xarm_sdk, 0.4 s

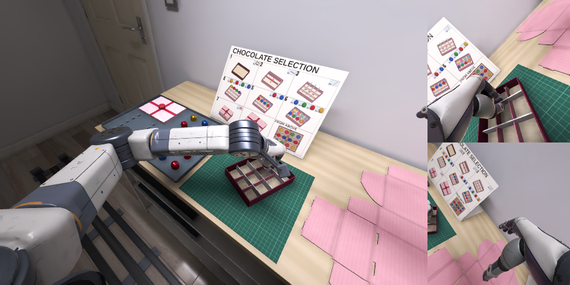R 476 -319 272, 0 0 -100, 100 0 0, 96, tips 15 -12 123, 21 106 124, 4 106 125, -13 107 122, -28 104 102. L 514 -59 29, 9 -8 -99, -77 63 -12, 0, tips 15 -40 125, 16 -53 126, 7 -44 68, -10 -41 61, -21 -40 55. Base. Head 15 44. Camera 129 22 482, 69 19 -70, 26 -96 0
right.set_servo_cartesian([476.3, -318.6, 271.9, 180.0, 0.0, 90.0])
right.set_gripper_position(850)
right.move_thumb(15.0, -12.0, 123.1)
right.move_index(21.1, 105.6, 124.2)
right.move_middle(4.0, 106.3, 125.3)
right.move_ring(-12.5, 106.7, 121.6)
right.move_little(-28.1, 104.4, 102.2)
left.set_servo_cartesian([513.8, -59.3, 28.9, -173.1, -0.3, -129.5])
left.set_gripper_position(0)
left.move_thumb(15.1, -39.8, 124.6)
left.move_index(16.3, -53.0, 125.8)
left.move_middle(6.6, -44.1, 68.5)
left.move_ring(-10.3, -40.9, 61.2)
left.move_little(-21.4, -40.3, 55.3)
base.move(0.0, 0.0, 0.0)
head.move(15.3, 44.3)

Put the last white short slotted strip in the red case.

right.set_servo_cartesian([476.4, -318.6, 271.8, 180.0, 0.0, 90.0])
left.set_servo_cartesian([512.3, -58.5, 22.9, -173.1, -0.3, -129.5])
left.move_thumb(15.8, -44.0, 122.7)
left.move_index(17.4, -48.2, 124.0)
left.move_middle(6.6, -44.2, 68.5)
left.move_ring(-10.5, -41.2, 61.1)
left.move_little(-20.7, -39.8, 55.7)
base.move(0.0, -0.1, 0.0)
